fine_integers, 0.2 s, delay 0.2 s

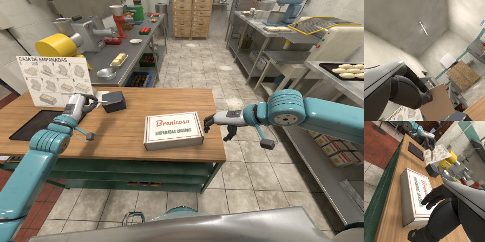R 372 -162 173, 6 9 -99, 57 81 11, 60, tips 15 9 124, 21 84 125, 4 84 125. L 567 337 205, 82 -10 -56, -56 7 -83, 0, tips 15 -43 123, 16 -53 125, 6 -45 63. Base. Camera 121 -7 557, 65 -6 -76, -9 -100 0
37157,-16184,17255,9399,29583,1614,5990,1493,947,12441,2146,8446,12536,413,8427,12520,56658,33731,20535,-15469,17447,-9246,0,1535,-4286,12341,1644,-5334,12480,622,-4489,6301,0,0,0

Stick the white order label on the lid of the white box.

37170,-16160,17261,9398,29575,1599,6042,1520,981,12443,2082,8472,12534,404,8477,12572,49775,24700,21690,-13059,20105,-10634,0,1638,-5167,12027,1821,-4161,11991,619,-4499,6305,4,7,0
